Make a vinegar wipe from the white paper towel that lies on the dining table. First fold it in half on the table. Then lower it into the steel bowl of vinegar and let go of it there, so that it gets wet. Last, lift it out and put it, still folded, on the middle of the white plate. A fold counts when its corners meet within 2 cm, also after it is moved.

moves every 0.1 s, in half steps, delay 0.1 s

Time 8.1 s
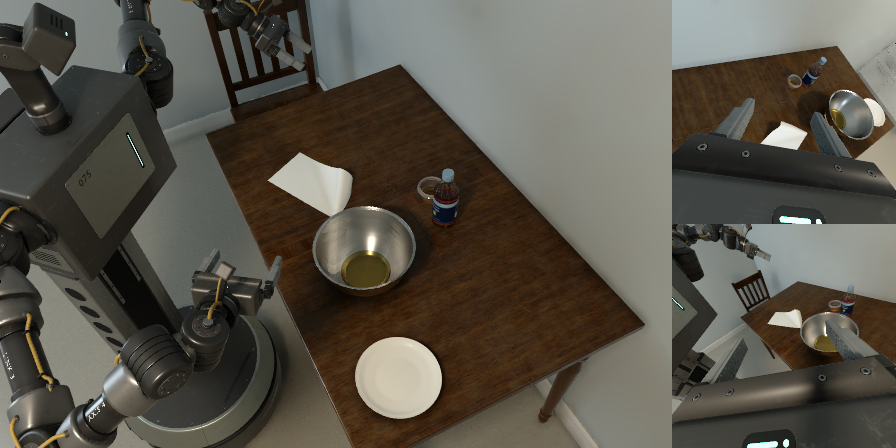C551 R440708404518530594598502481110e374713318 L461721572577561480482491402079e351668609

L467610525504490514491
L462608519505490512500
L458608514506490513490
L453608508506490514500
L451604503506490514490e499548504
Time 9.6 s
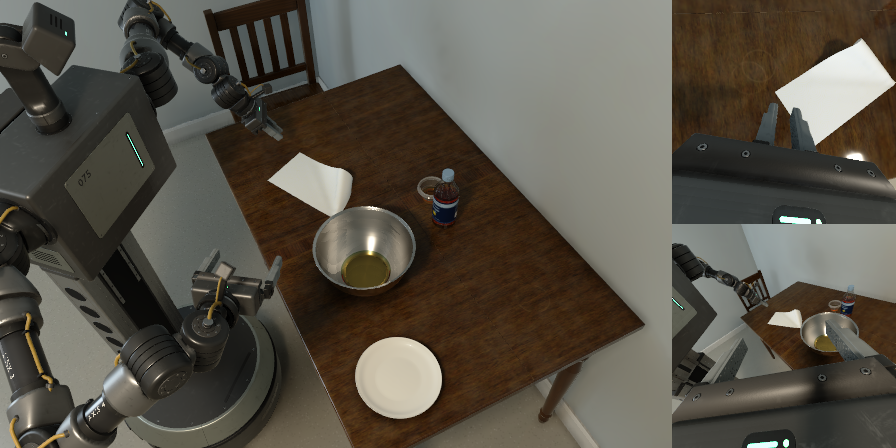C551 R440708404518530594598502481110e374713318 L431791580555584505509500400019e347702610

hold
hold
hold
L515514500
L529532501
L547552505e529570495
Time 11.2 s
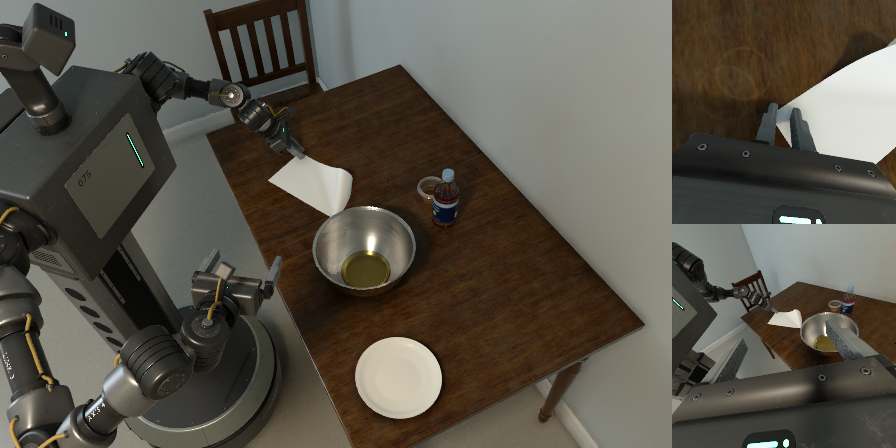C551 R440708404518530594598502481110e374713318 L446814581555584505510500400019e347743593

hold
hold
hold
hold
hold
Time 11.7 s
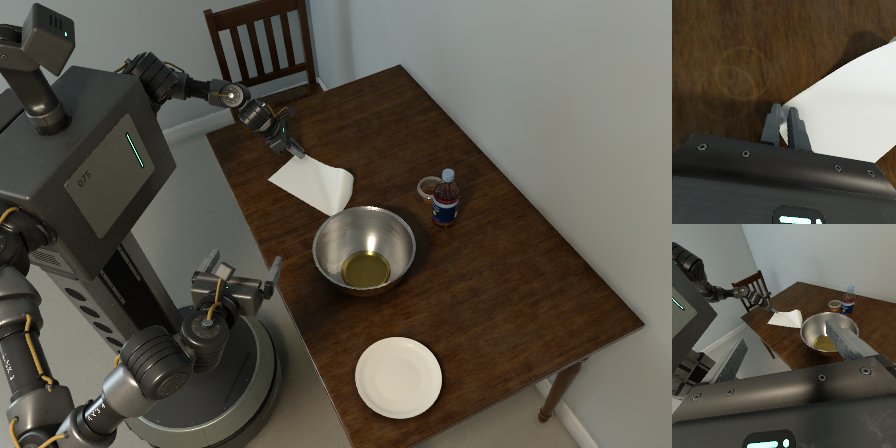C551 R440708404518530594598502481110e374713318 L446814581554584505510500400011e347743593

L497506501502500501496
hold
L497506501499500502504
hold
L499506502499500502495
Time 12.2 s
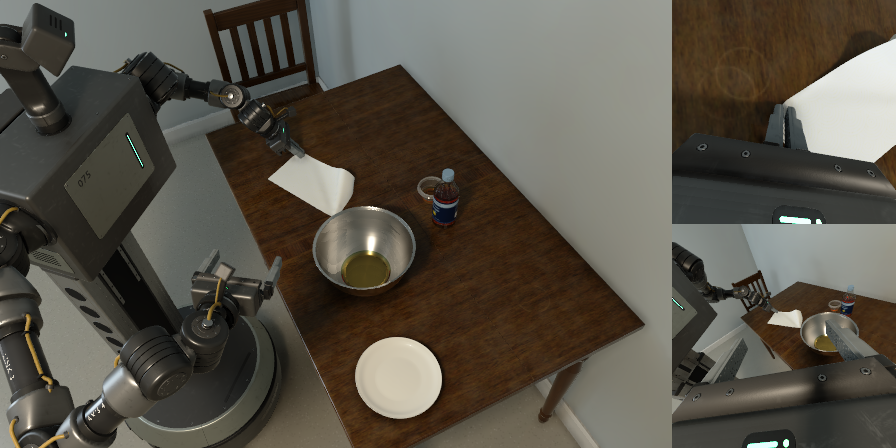C551 R440708404518530594598502481110e374713318 L446814580555584505509500400005e347743593

hold
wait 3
L497506501
hold
hold
L489494520e497474516
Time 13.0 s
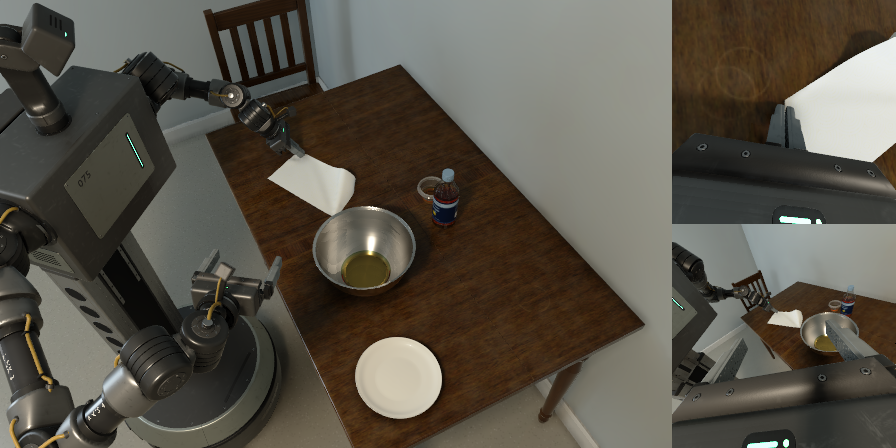C551 R440708404518530594598502481110e374713318 L446814581555584505509500400002e347743593

L484480537e495446534
L486454544500496500500e497430541
L493436534500492500500e500436538
L507424517500484500500
L521426499499480502500
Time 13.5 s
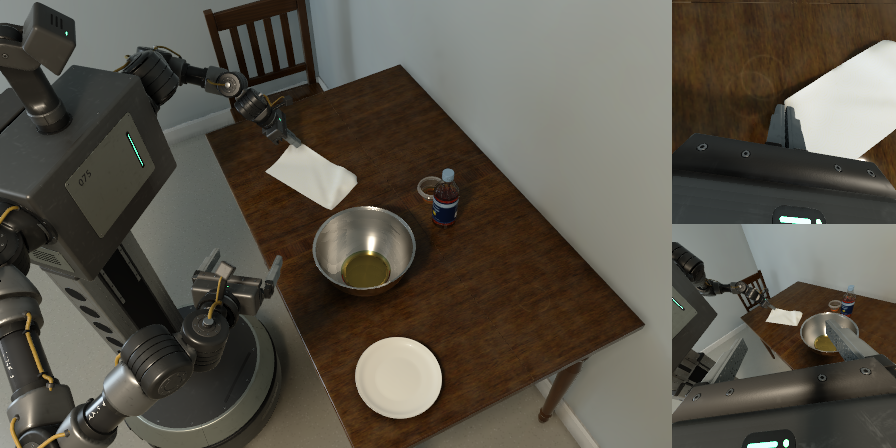C551 R440708405518530594598502481110e374713318 L443806588554584506512500401002e346732600

L535430484501474503500
L544440474501470504500
L546452467498464506500e654436543
L548462461496462507500
L546472460496462507500
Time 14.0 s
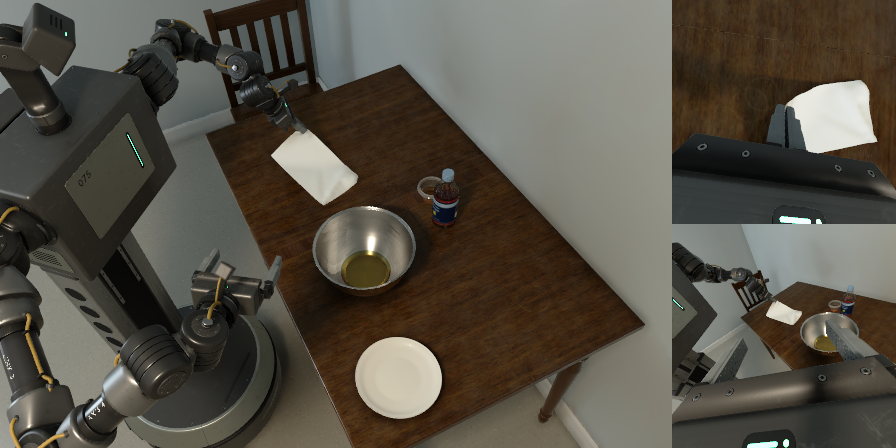C551 R440707404518530594598502481110e374713318 L451791584550585517533500406002e367718610

L546478462498462508500
L546484462498460508500
L548488457497458510500e721386420
L548498450495458509500e682428405
L548508444491458508500e640470413
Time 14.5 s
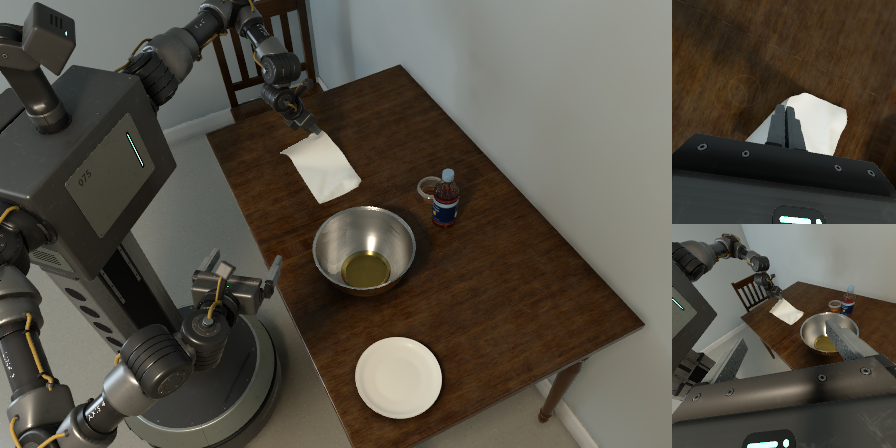C551 R440708405518531594598502481110e374713318 L463785575538588529561500421002e419692605

L549516445492458506500e605494416
L549522446489458507500e588500423
L539522456492466506500
L532516466494474504500
L517508480497484501500
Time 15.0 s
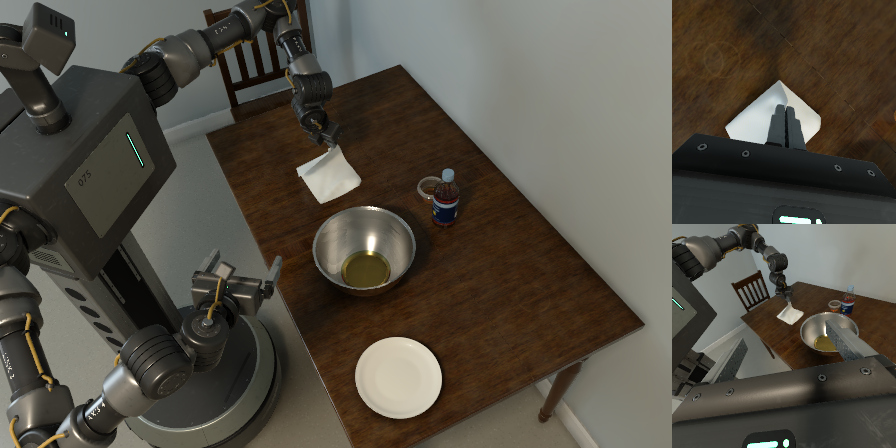C551 R440708404518530594598502481110e374713318 L474789562522592533583500445002e445688585

L507504492
L500500500498498499500
hold
hold
hold
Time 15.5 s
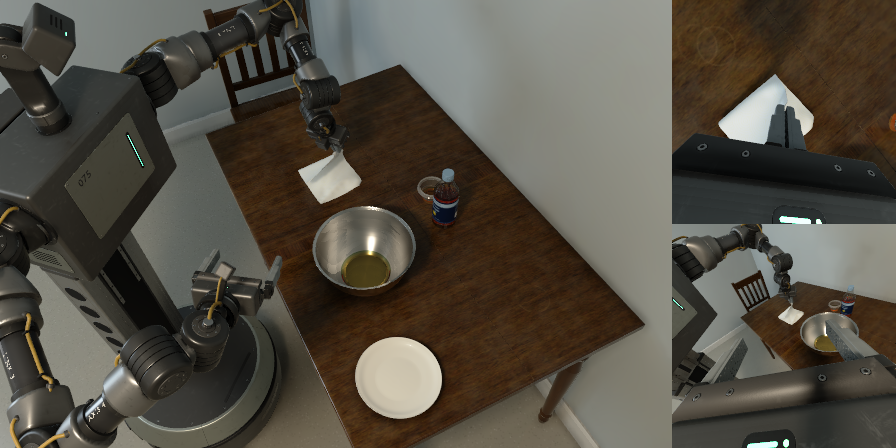C551 R440708404518530594598502481110e374713318 L476791559518593532587500451002e448688581

hold
hold
L500500500
hold
L508510494499494502500
L517522487497488501500
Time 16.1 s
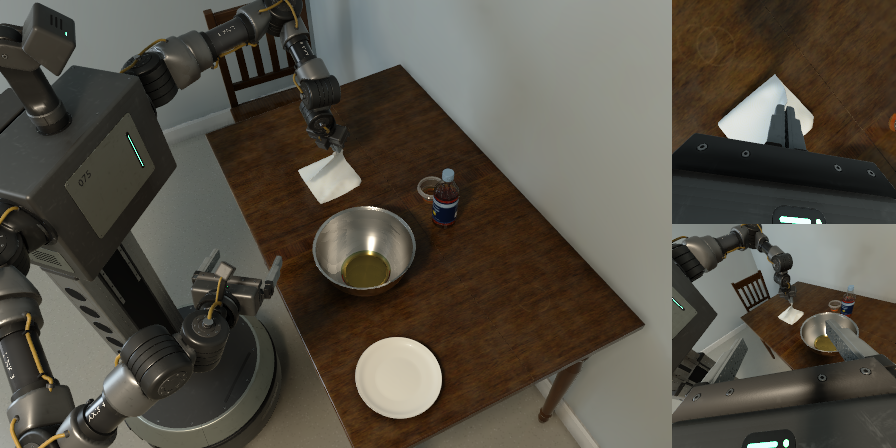C551 R440708404518530594598502481110e374713318 L476791559518593532587500451002e448688581

L526534477496480501500
L533542471495476503500e529532461
L531548470495478503500e529538457
L526550471496484501500e524540459
L521542475496488499500e519528466
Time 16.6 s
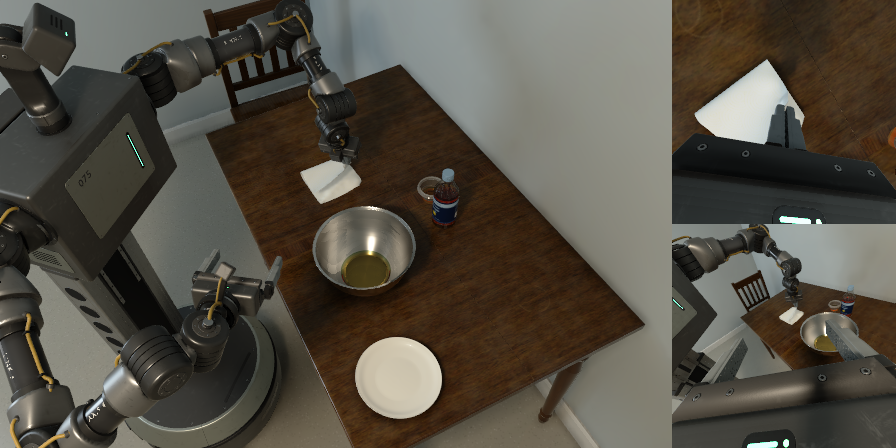C551 R440708404518530594598502481110e374713318 L483800554511594532594501465002e454694573

L515530480498492499500
L506518487
L502506494500498500500
hold
hold
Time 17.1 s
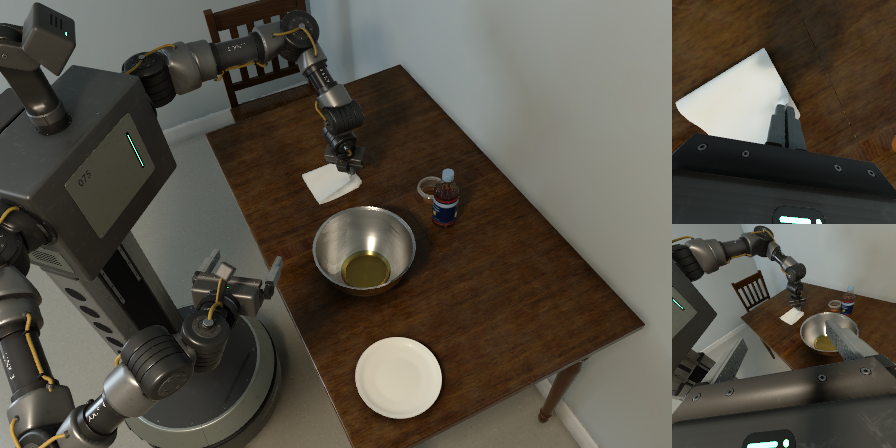C551 R440708404518530594598502481110e374713318 L485806550510594531595500470002e458698567

L500500500
hold
L500502500
L497506503
L496512505
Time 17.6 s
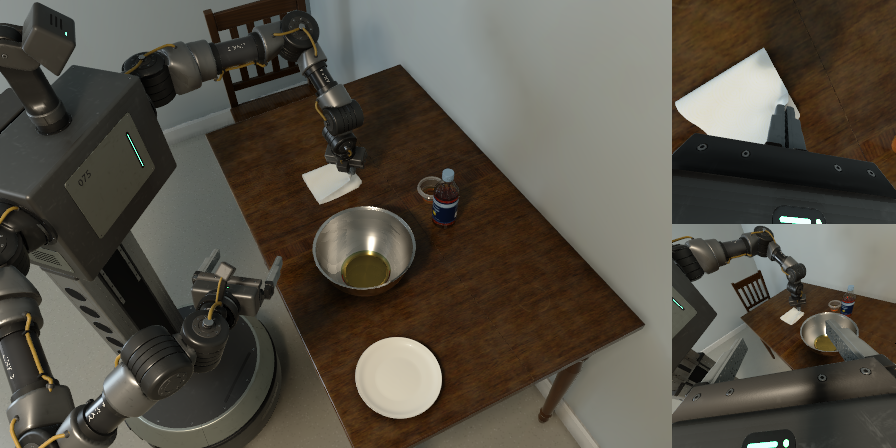C551 R440708404518530594598502481110e374713318 L485806550510594531595500470002e458699567

L498514506
L499514502500500500510
L500508500500500500508
hold
hold
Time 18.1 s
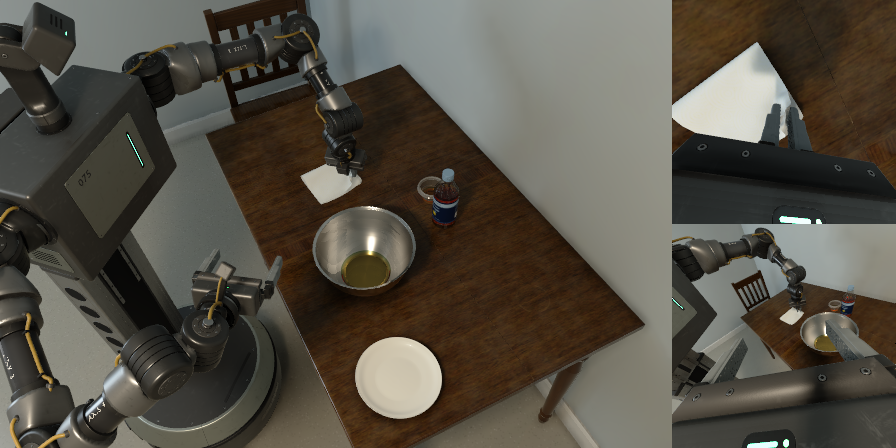C551 R440708404518530594598502481110e374713318 L485809551510594532595500470011e458700567

hold
hold
L498494499
L494478500
L485472501496502499500
L470490503490504499500
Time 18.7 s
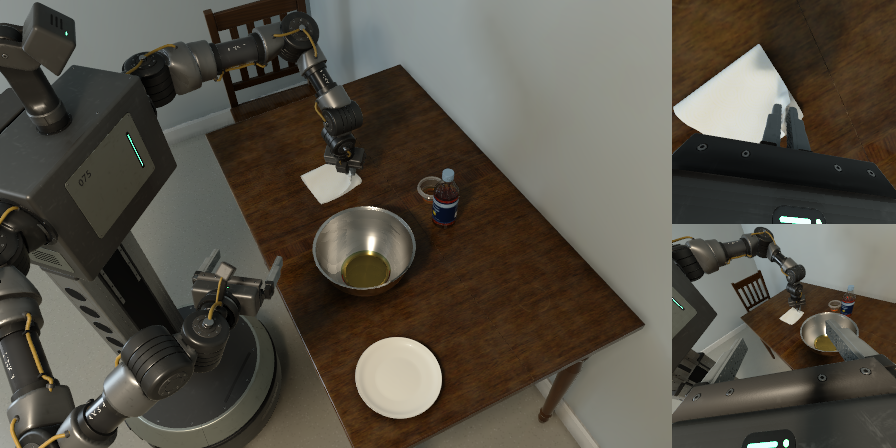C551 R440708404518530594598502481110e374713318 L484806551510594531595500470009e457699568

L461518504488506498500
L472540502490504499500
L487546500496502499500e489536509
L498540499
L501528498500500500505
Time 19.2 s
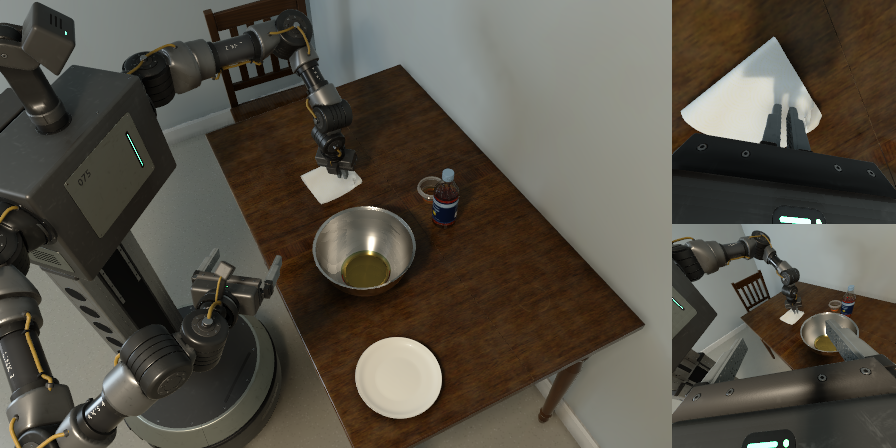C551 R440708404518530594598502481110e374713318 L479812551512596525595497467009e453702574

hold
L503504499500500500513
L507504498
L511502497500500500514
L516502495
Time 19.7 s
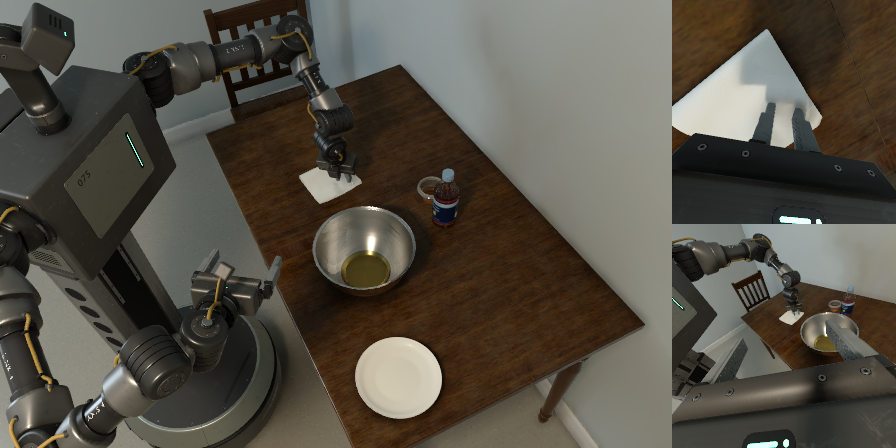C551 R440708404518530594598502481110e374713318 L480814551512596525594497467032e453705573

L516502495500500500514
L519502493
L516502495500500500515
L519502493
L516502495498500499514
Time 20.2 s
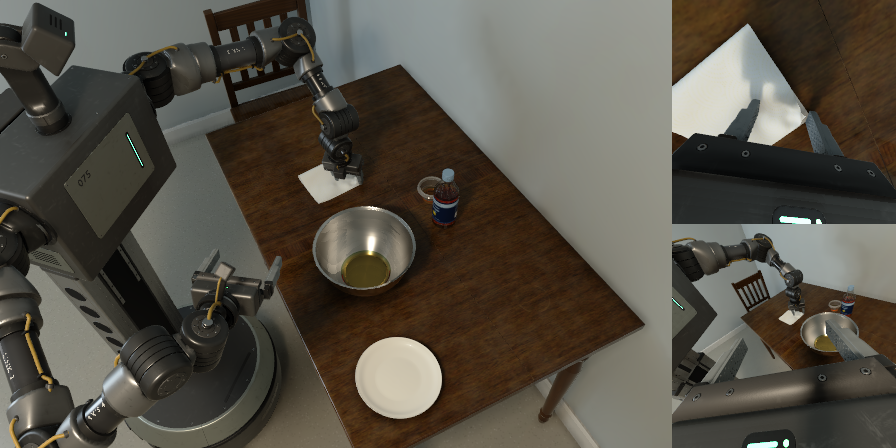C551 R440708404518530594598502481110e374713318 L484814550511596525594497467067e454705571

L519502493
L516502495
hold
hold
L503502499
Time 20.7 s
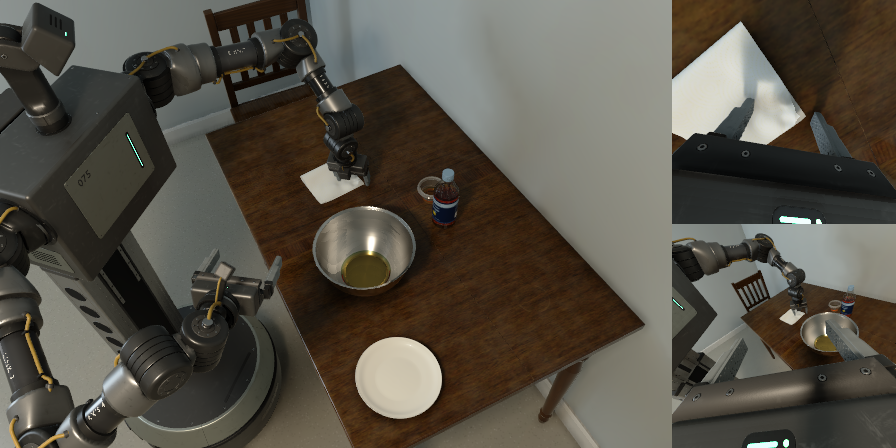C551 R440708404518530594598502481110e374713318 L487814549511596525595497467080e456705569

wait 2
L500488500
L496468499501500498494
L492458499501508498500
L488460498503520499489
L484470499504530499500
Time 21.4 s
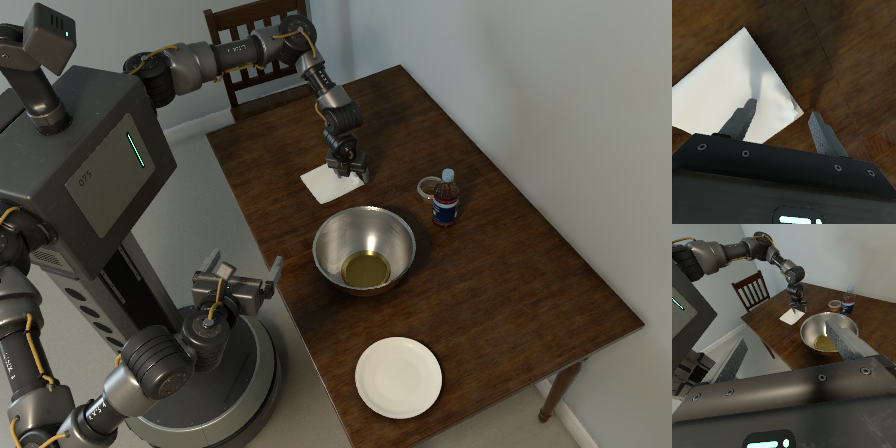C551 R441708404518530594598502481110e374713318 L486810548512596525594497466074e455702571

L482478496504538499491e489482520
L478482495505540497500e489482520
L477482495505542497490
L475482494505542497500
L476482496504542499491
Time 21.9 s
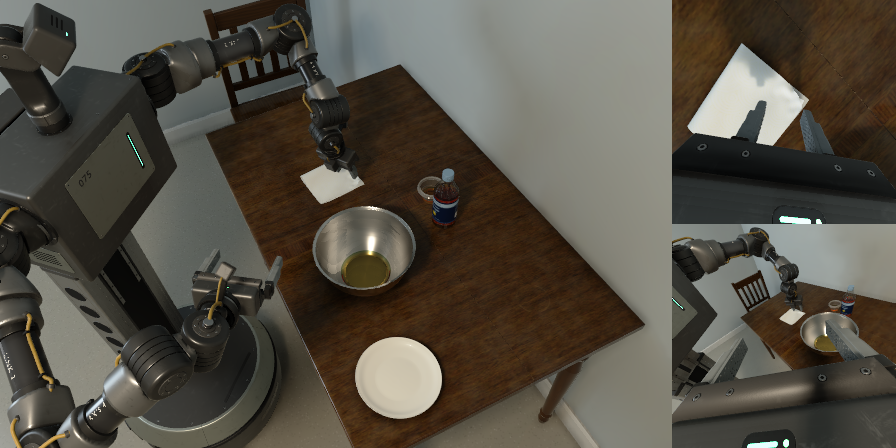C551 R440708404518530594598502481110e374713318 L482804547521595523579497439046e452698576

L477482495504542499500
L477482495504542499492
L475484494505540497500
L477484495505536497500
L482488496503526499500
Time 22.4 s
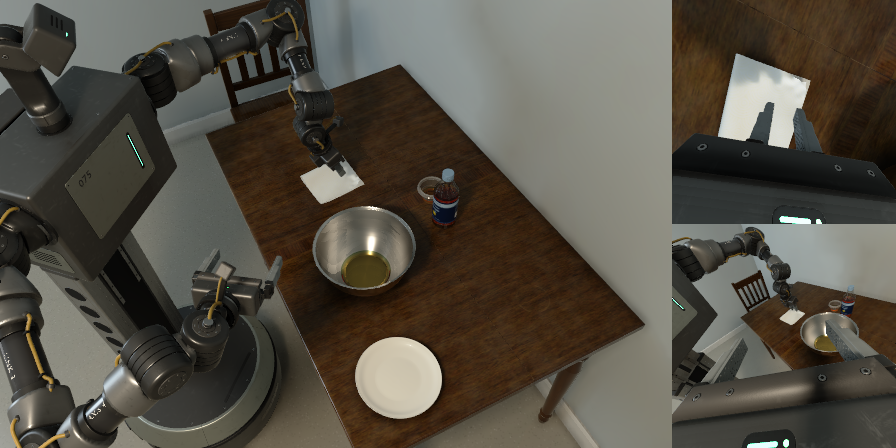C551 R440708404518530594598502481110e374713318 L476799546530594518554499416029e447696582

hold
hold
hold
L502522501500498500500
L503544503500494500500e504528493
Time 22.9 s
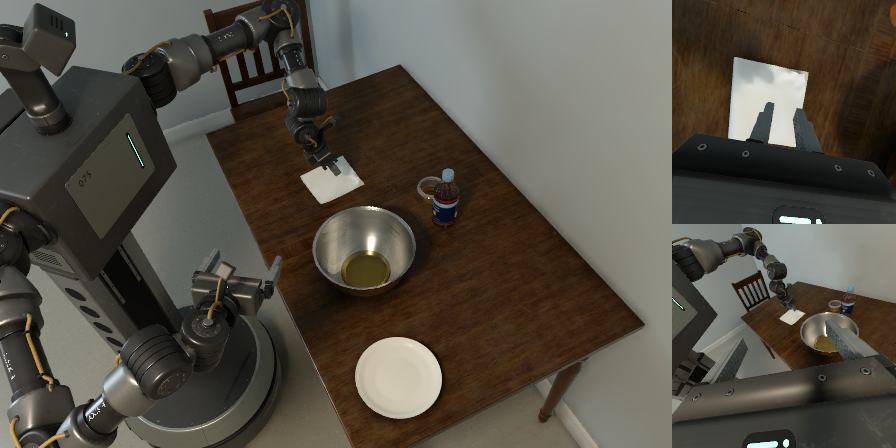C551 R440708404518530594598502481110e374713318 L474798546532593516544500410029e445696585

L503562505500492500500
L503562503500490500500
L504552501
L502538501
L500528500
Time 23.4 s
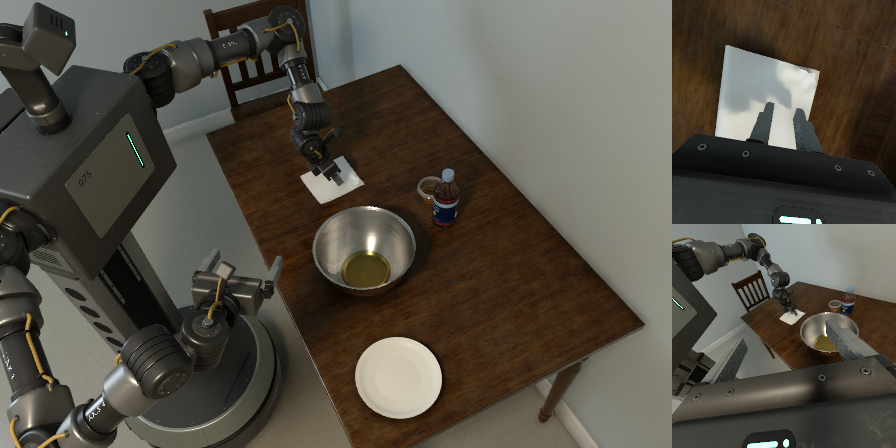C551 R440708404518530594598502481110e374713318 L475810546531593518549500413029e447703581

L499522502
L500514500
hold
L500508500499500502493
hold
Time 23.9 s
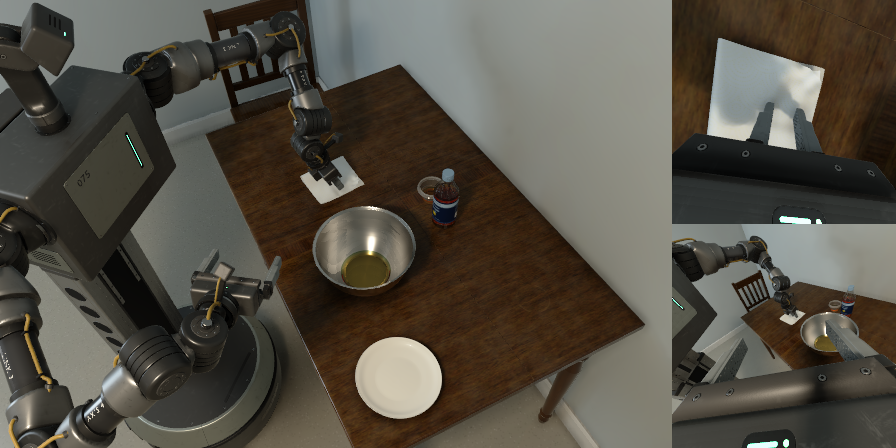C551 R440708404518530594598502481110e374713318 L475814546532593518549500413029e447706580

hold
hold
L499508502500500500494
hold
hold
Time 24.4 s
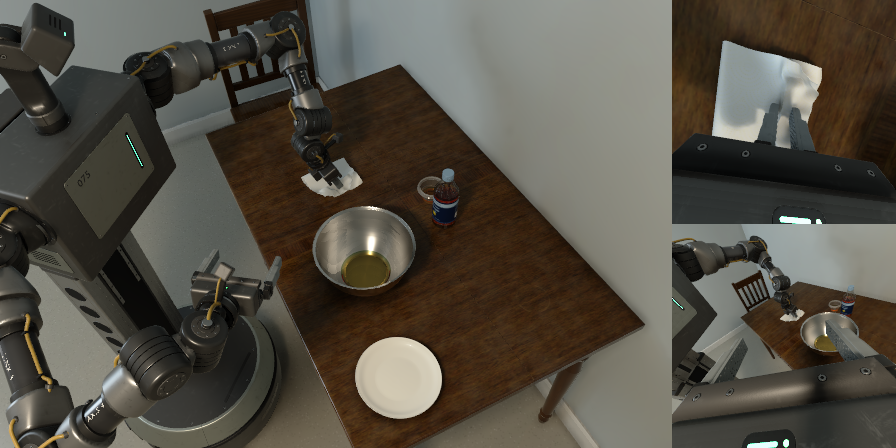C551 R440708404518530594598502481110e374713318 L475814546531593517549500413017e447706580

hold
L499506502499500502494
hold
hold
hold
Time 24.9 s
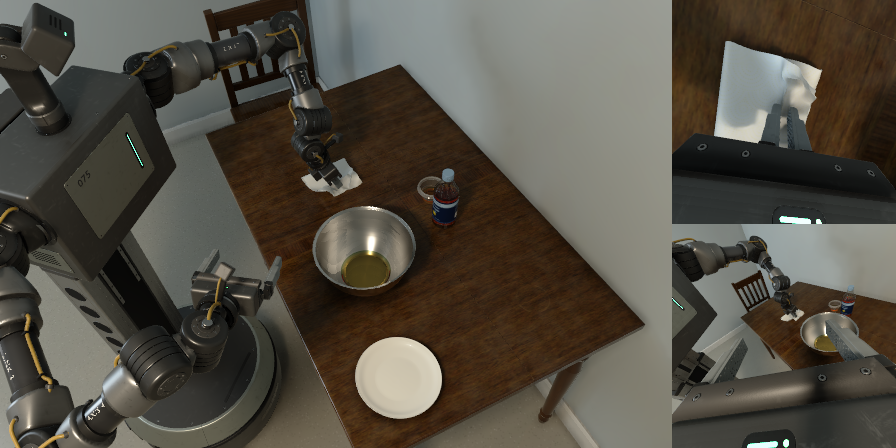C551 R440708404518530594598502481110e374713318 L475814546531593517549500413011e447706580

L499506502500500500496
hold
L499506502500500500503
hold
L499506502499500502495
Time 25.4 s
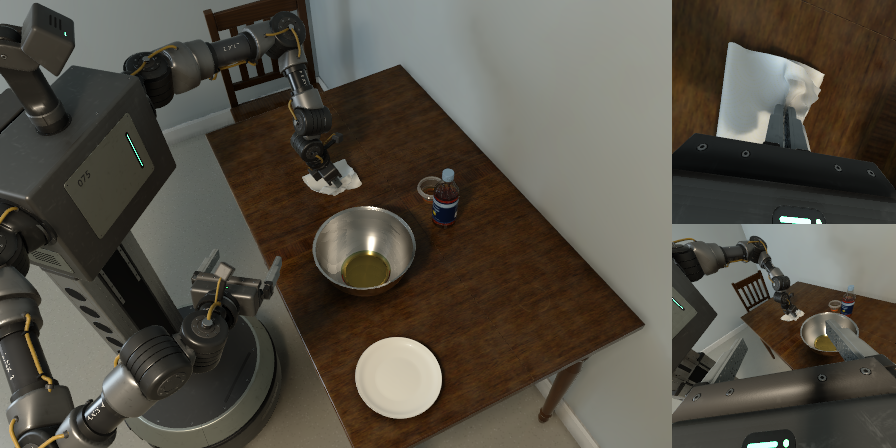C551 R440708404518530594598502481110e374713318 L475814546532593517549500413005e447706581

hold
hold
hold
hold
hold
L499490502
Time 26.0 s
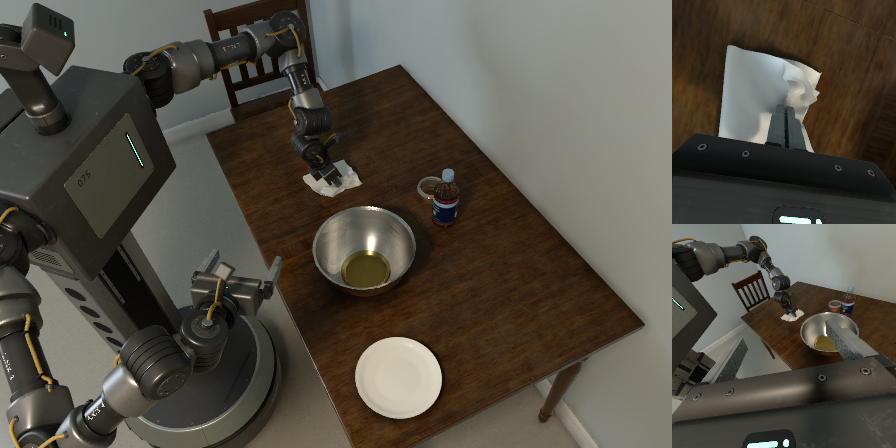C551 R440708404518530594598502481110e374713318 L475814546531593517549500413002e447706581

L499472502
L502452501
L500444500
L500450500
L500464500
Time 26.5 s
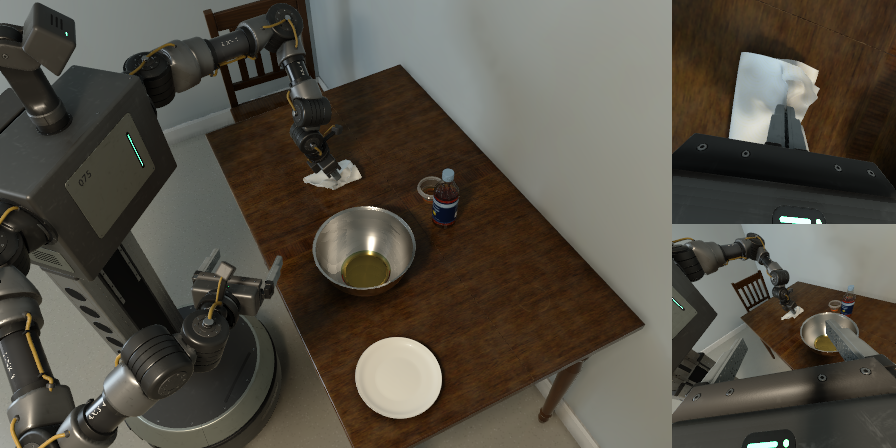C551 R440708404518530594598502481110e374713318 L475805547531594517549500413002e446702583

L500482500
hold
hold
hold
L500480494
L502456486501498498500
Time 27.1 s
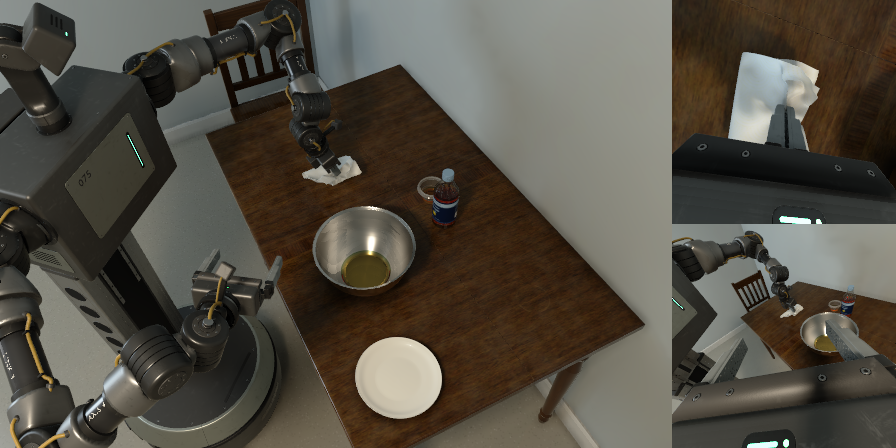C551 R440708404518530594598502481110e374713318 L475802546531594517549500413002e445700584

L507428473e518464483
L508412463503500499500e529454474
L510404449e539446458
L513406439503506499500e546434443
L518414424503518497500e548418429
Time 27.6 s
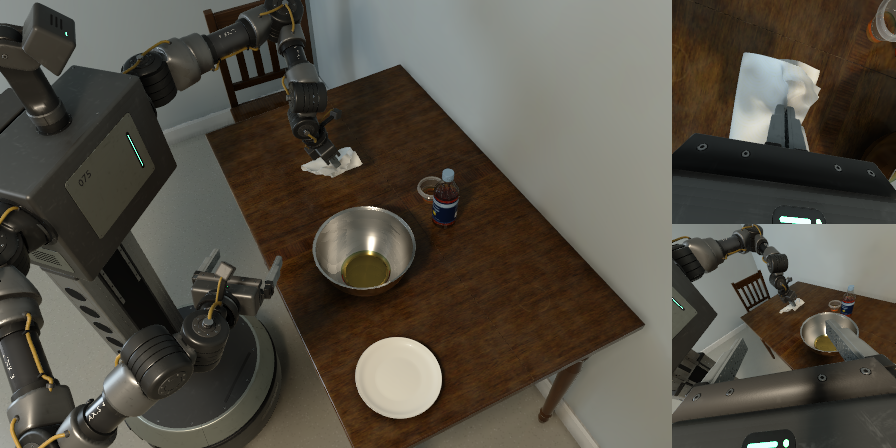C551 R440708404518530594598502481110e374713318 L476786540532593517549500413002e449691580

L520426418504530493500e542426427
L522436406502536492500e537434424
L524444400502538492500e534442421
L526454393502538492500e533452416
L527462389502540492500e529466417
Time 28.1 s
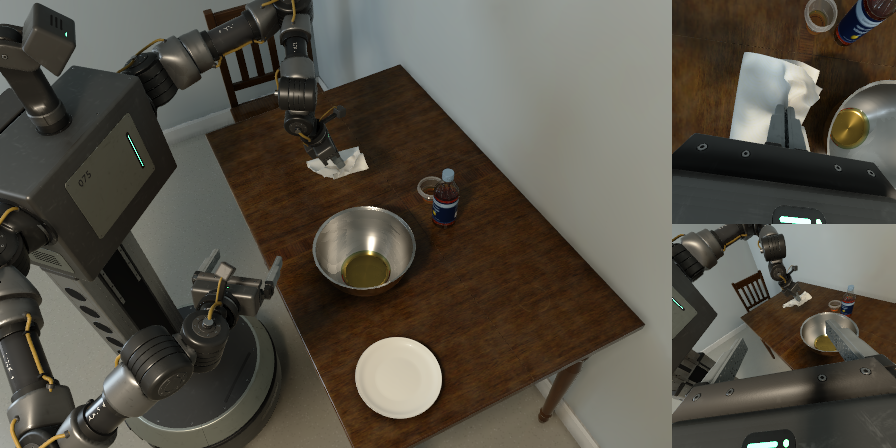C551 R440708404518530594598502481110e374713318 L481768519540591511528500404002e459674562

L526472387501538496500
L524480386500536500500
L524490386500534506500
L525498384499534508500
L527502385499534508500e514502429
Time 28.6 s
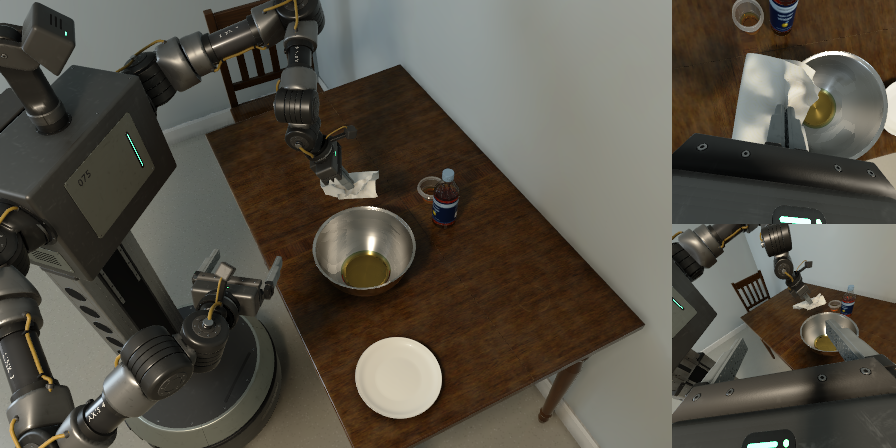C551 R440708404518530594598502481110e374713318 L487761492543590500497501400002e466669544

L526508388499534508500e514516431
L523526396502532507500e515532435
L519546409500530506500e514546444
L514568437499520504500
L509580465
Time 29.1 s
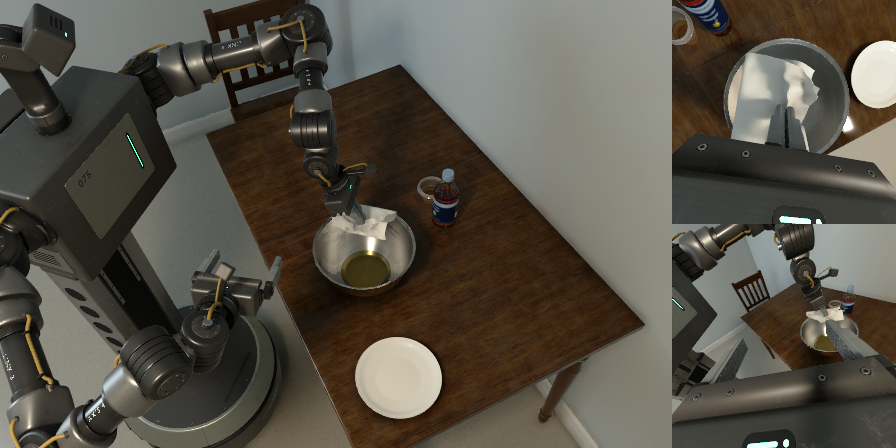C551 R440708404518530594598502481110e374713318 L493766466535593490471501404002e469674527

L504572489
L503550499
L500524500
hold
hold
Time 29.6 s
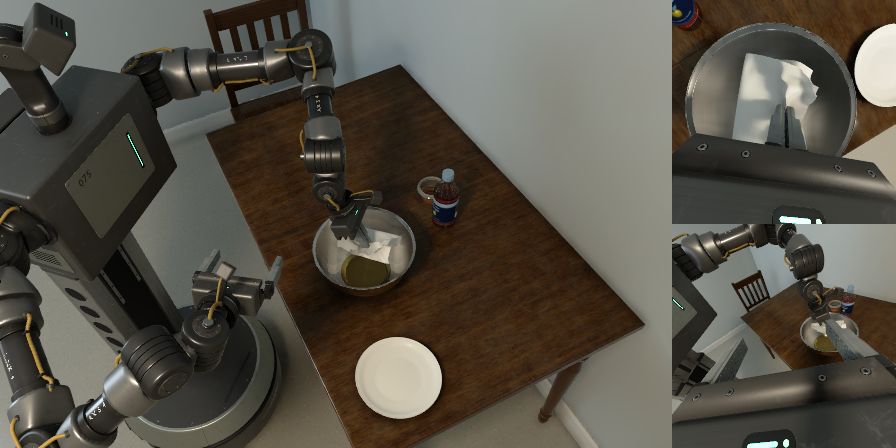C551 R440708404518530594598502481110e374713318 L495780461534593488467500406002e471685522

hold
hold
hold
hold
L499522502
L499544502
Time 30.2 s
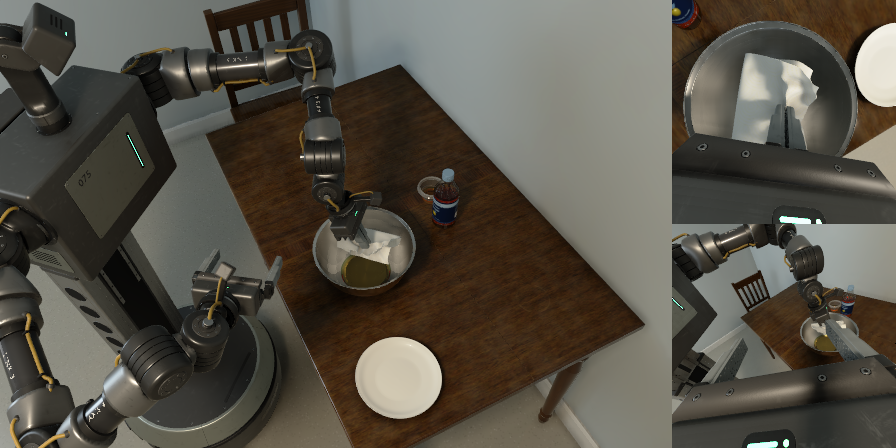C551 R440708404518530594598502481110e374713318 L494780461534593488467500406002e471685522

L499566502
L500572500
L498576499499502502500e498546487
L499572497e497544489
L500562500
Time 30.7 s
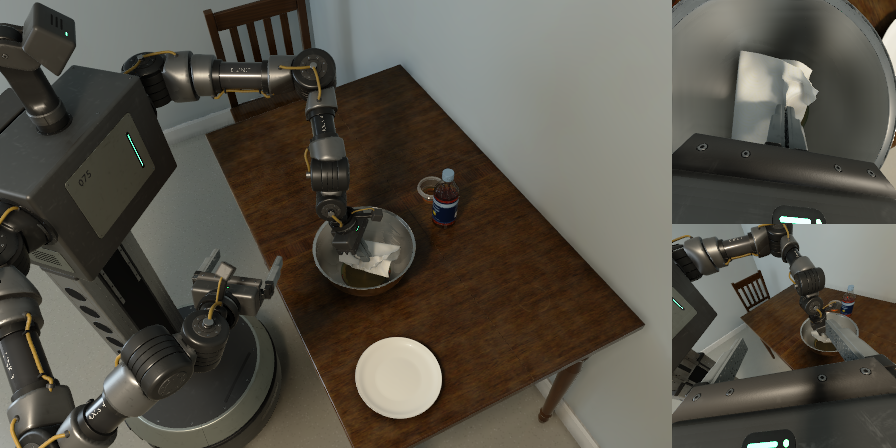C551 R440708404518530594598502481110e374713318 L494796461533593488467500406002e470695520

L499556502
L499548502
L498546499500500500500
L500540500
L498534499
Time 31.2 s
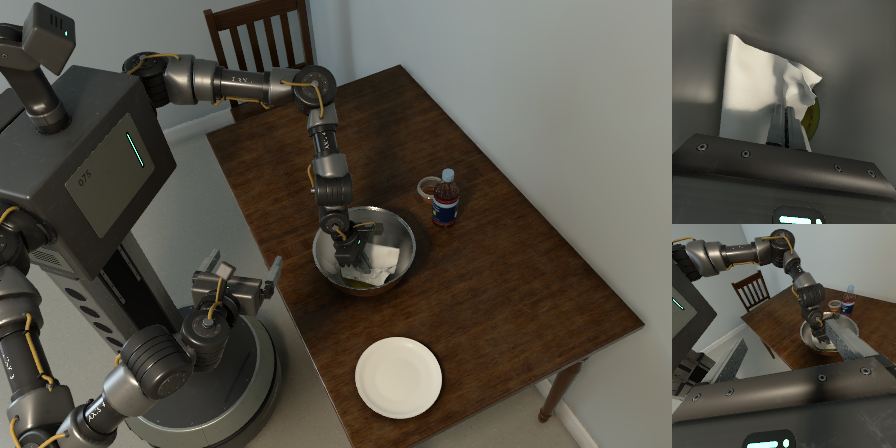C551 R440708404518530594598502481110e374713318 L494809461533594488467500406002e469704518

L500520500
hold
hold
hold
L500498500500500500514
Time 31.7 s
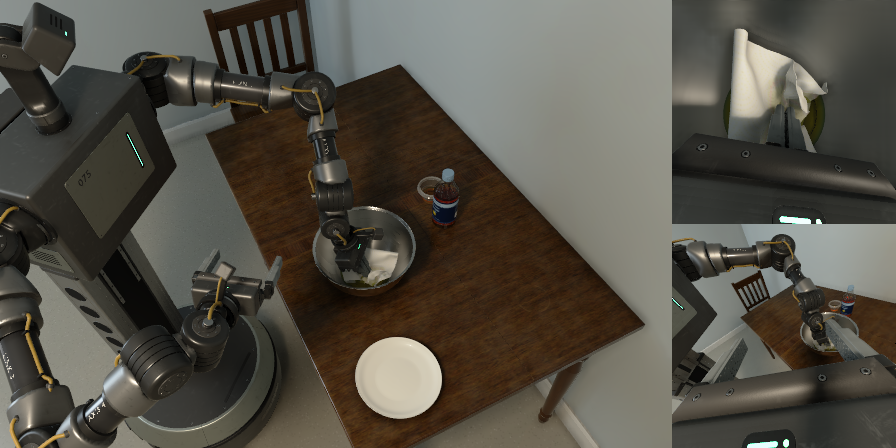C551 R440708404518530594598502481110e374713318 L494813461533594488467500406002e469708517

hold
hold
hold
hold
L500488500
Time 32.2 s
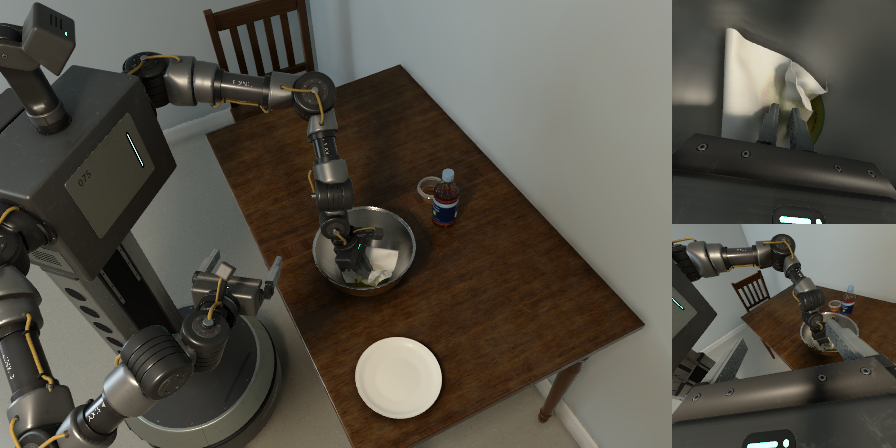C551 R440708404518530594598502481110e374713318 L494813461533594488467500406016e469708517

L499470502
L495448503
L486436506
L484438505
L484454505
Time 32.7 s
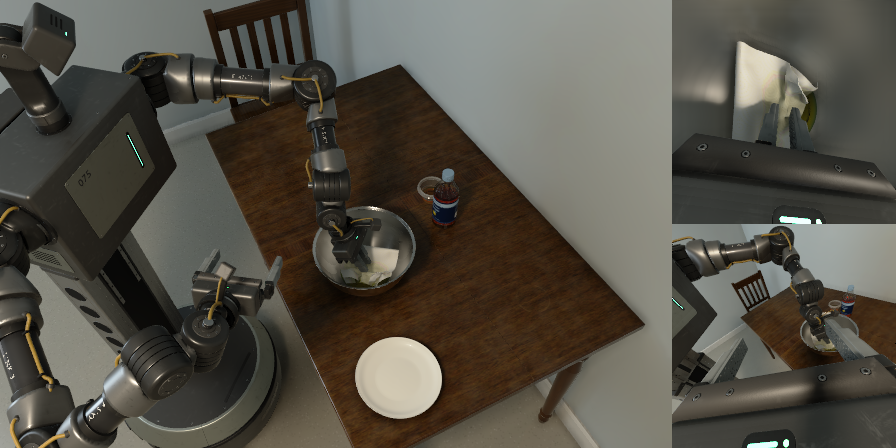C551 R440708404518530594598502481110e374713318 L493803462534593488467500406016e470702520

L491474503e502476501
L496488501
hold
hold
hold
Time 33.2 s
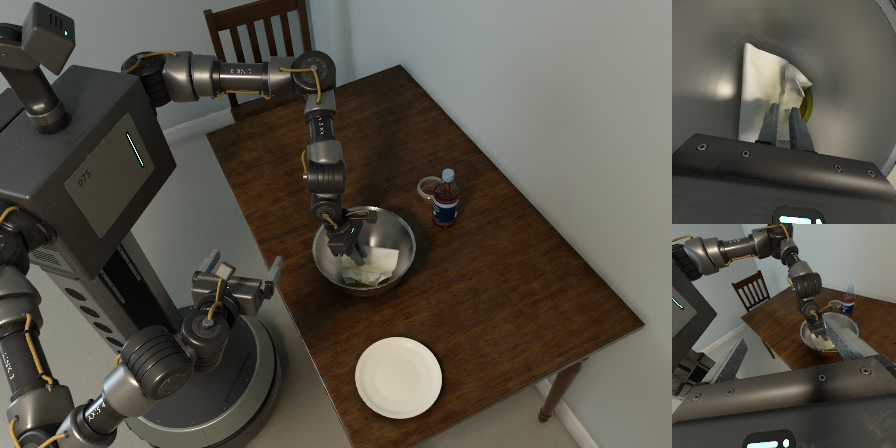C551 R440708404518530594598502481110e374713318 L491798462533594488467500406016e470697521

hold
R500504500e500506500 Le500500500
R500510500e500512500 L500498500e501502503
R500516500e500518500 Le501504503
R500522500e500524500 Le501506504
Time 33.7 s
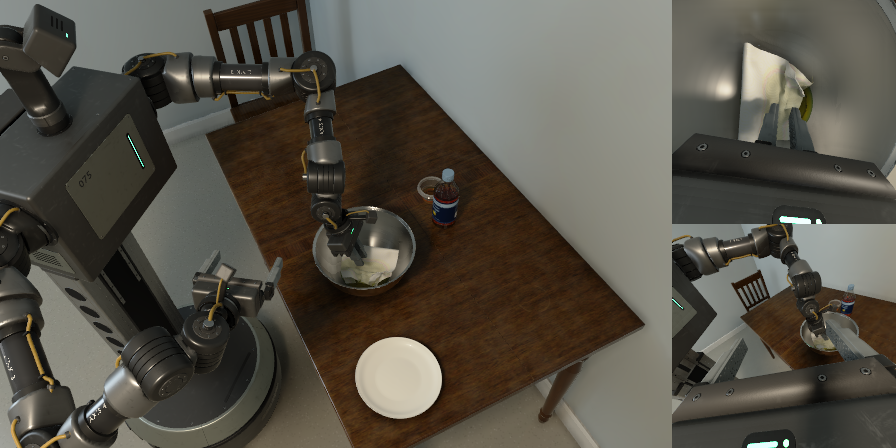C551 R440709404518530594598502481110e374714318 L491798462533594488467500406016e470697521

R500528500e500530500 Le501508504
R500534500e500536500 Le501510504
R500538500e500540500 Le501510504
R500542500e500544500 Le500512506
R499546502e500546500 Le500512506
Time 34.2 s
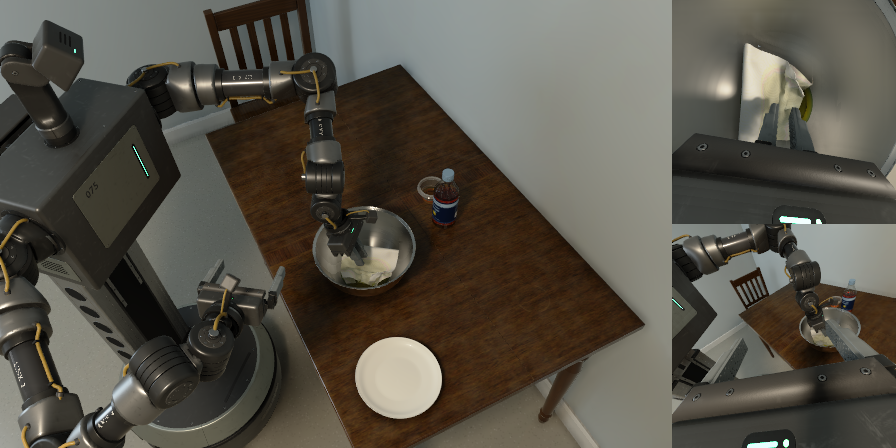C551 R440717404518530594598502481110e374721318 L491798462533594488467500406016e471699522

R499548502e500548500 Le498514506
R500546500e500548500 Le498512506
R500546500e500546500 Le498514506
R500544500e500544500 Le498512506
R498542499e500542500 Le497512503
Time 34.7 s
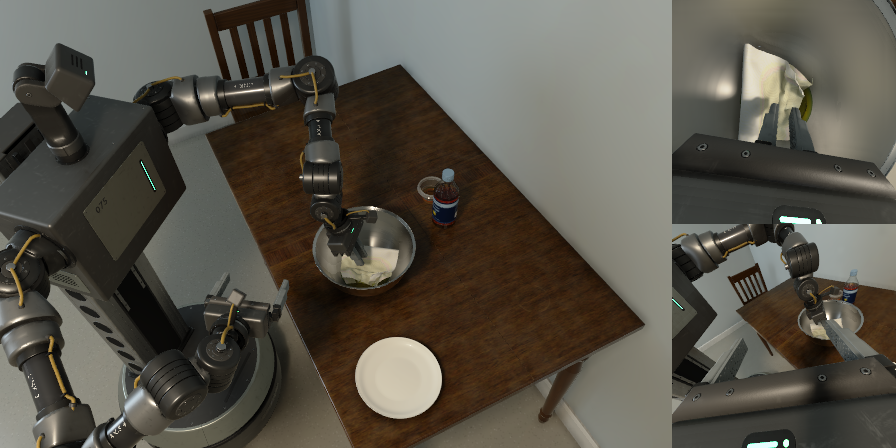C551 R440728404518530594598502481110e374733318 L491798462533594488467500406016e470703523

R498538499e500538500 Le497512503
R500532500e500534500 L500500500e497512503
R500526500e500526500 L500500500e497508501
R499520502e500520500 Le497508501
R500512500e500512500
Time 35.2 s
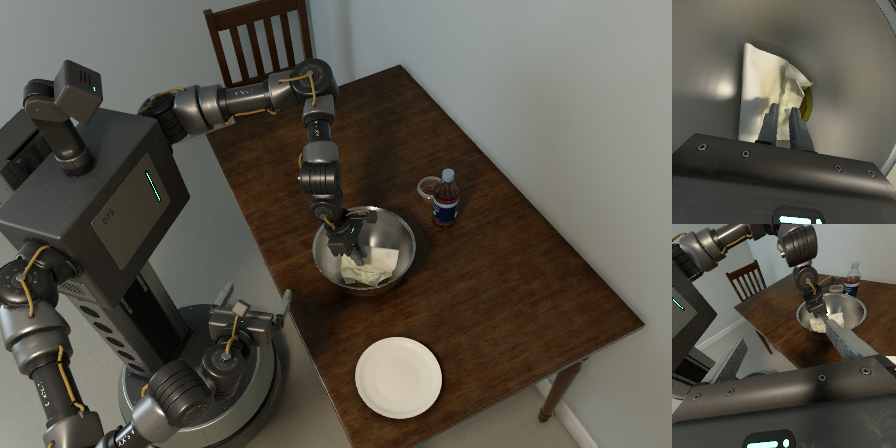C551 R440737404518530594598502481110e374741318 L491798462533594488467500406016e470705524

L499502502
R500502500
hold
hold
hold
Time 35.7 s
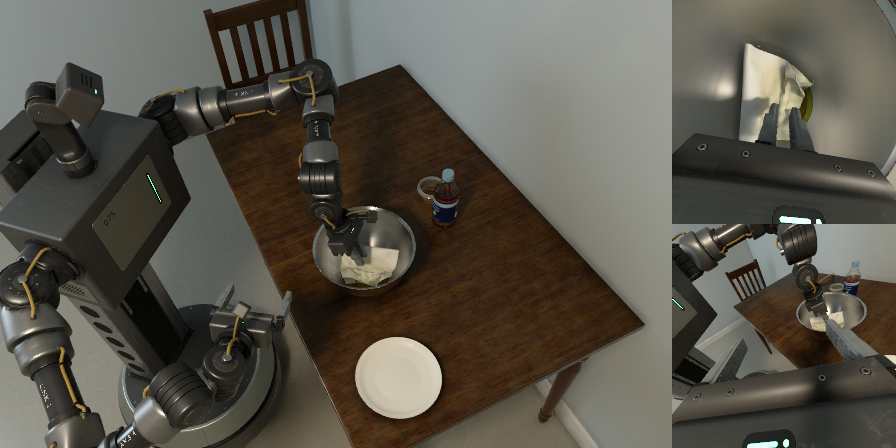C551 R440738404518530594598502481110e374743318 L491798462533594488467500406016e470706525

L505510497500516500500
L510520495500530500500
L512526495500540500500
L512524495500542500500
L512524495498542499500
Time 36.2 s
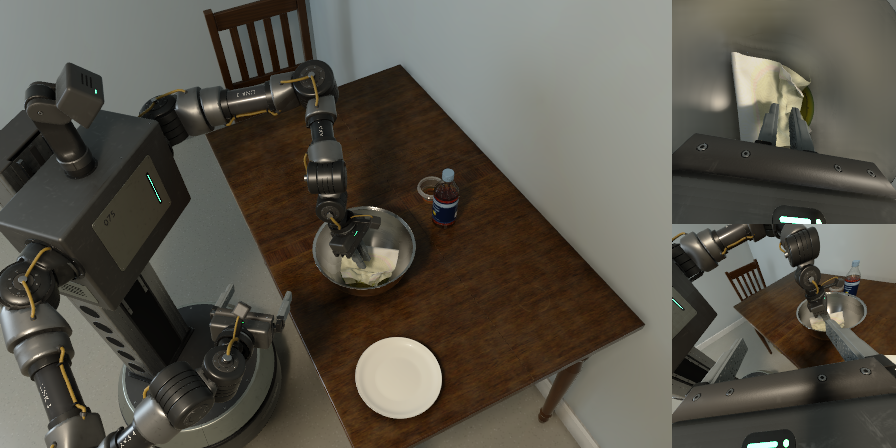C551 R440738404518530594598502481110e374743318 L493801461530594482449500414016e470708528

L512524495498540499500
L510524495498540499500
L511522491500538500500
L513518485500528500500
L516512478
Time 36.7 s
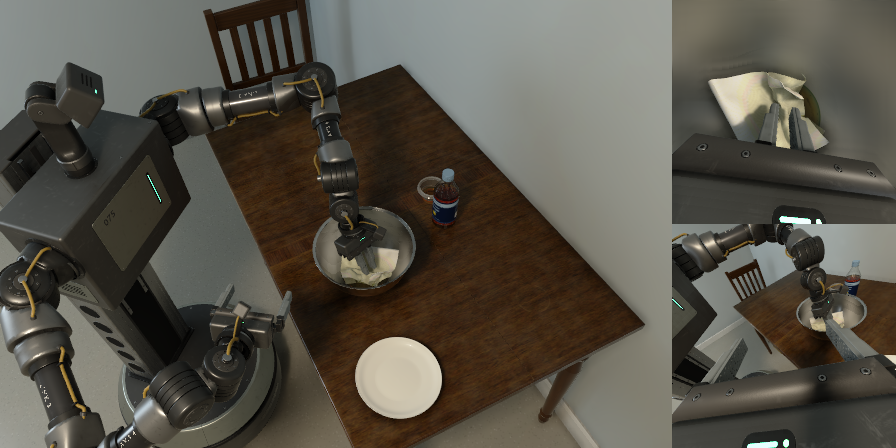C551 R440738404518530594598502481110e374743318 L496807460523593473424500435016e470713532

L515510473
L515508473
L512508475
L513506479e502502475
L507502485e501498484
